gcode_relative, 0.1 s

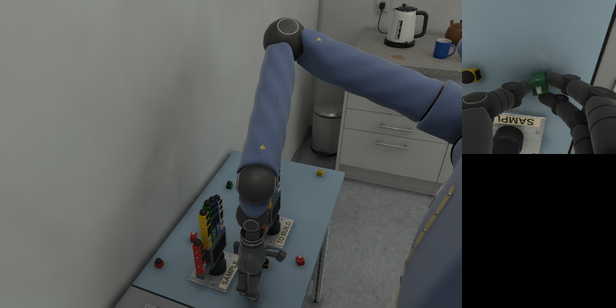R 521 162 45, 1 -1 -100, -20 98 -1, 14, tips 0 -22 177, 15 20 178, -15 10 178. Base. Camera 176 768 941, 45 -70 -55, -85 -52 -4

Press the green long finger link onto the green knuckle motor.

G91 G1 X0.3 Y0.0 Z2.0 A0.0 B0.0 C0.0 S0.0
M100 (thumb) 0.0 4.1 -2.2
M100 (index) 0.0 -3.3 -1.6
M100 (middle) 0.0 -3.2 -1.7
